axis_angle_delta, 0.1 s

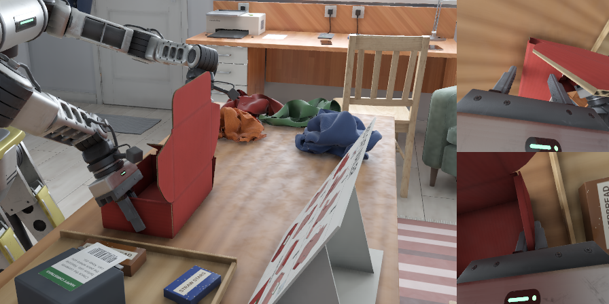R 385 -234 25, 47 -13 -87, -27 -96 -1, 9. L 468 12 104, -11 -40 -91, -26 -87 41, 65. Base. Camera 579 -1168 534, -2 93 -35, 100 2 1

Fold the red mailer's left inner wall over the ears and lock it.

right position: -0.1 -0.3 -0.7; rotation: -0.53 -0.76 0.37 1.9; gripper: 0.0
left position: -0.5 -1.8 -1.3; rotation: 0.55 -0.80 0.24 2.1; gripper: 7.0
base: 0.0 0.0 0.0
